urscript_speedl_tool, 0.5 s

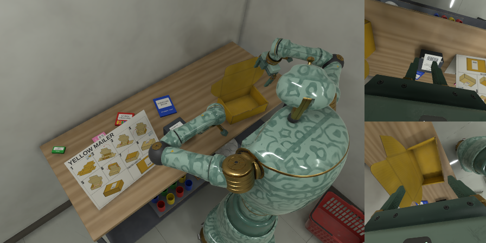R 418 944 999, -13 97 19, 33 23 -92, 110. L 113 1075 747, -20 94 27, -79 1 -61, 32. Base. Camera 2057, 1 80 60, 100 -1 0

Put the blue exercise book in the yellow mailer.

speedl(in_tool([0.000, 0.000, 0.000, 0.00, 0.00, 0.00]), a=5) # right
rq_move(0) # right
speedl(in_tool([0.000, 0.001, 0.001, 0.00, 0.00, 0.00]), a=5) # left
rq_move(180) # left
set_base([0.053, 0.294, 0.372])
